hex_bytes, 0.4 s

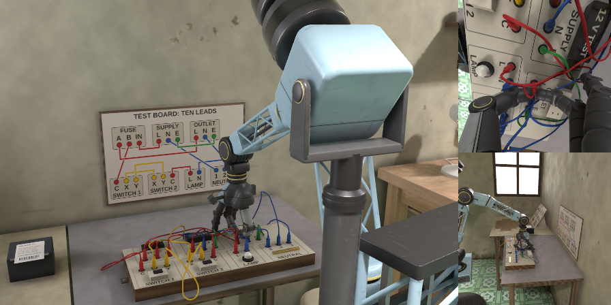R 27 630 1283, 3 100 -1, -51 2 86, 4, tips 0 -16 159, 30 96 176, 0 12 161, -30 95 176. Camera 1519, 0 27 96, 100 0 0

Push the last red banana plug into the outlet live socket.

80080280B800800800FFF800800800800800800800800800800800800
